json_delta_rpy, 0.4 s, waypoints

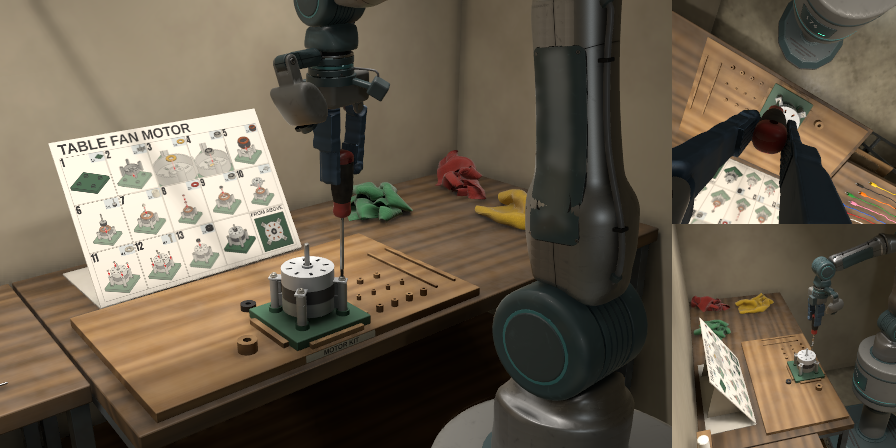R 440 36 265, 2 0 -100, -27 96 -1, 31. Base. Camera -441 611 579, 78 -51 -35, -56 -83 -2

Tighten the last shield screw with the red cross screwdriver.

{"arm": {"position": {"x": -1.4, "y": -0.2, "z": 4.7}, "rotation": {"roll": 0.3, "pitch": 0.5, "yaw": 5.1}, "grip": 0.25}, "base": {"forward": -0.1, "left": -0.1, "turn_left": 0.0}}
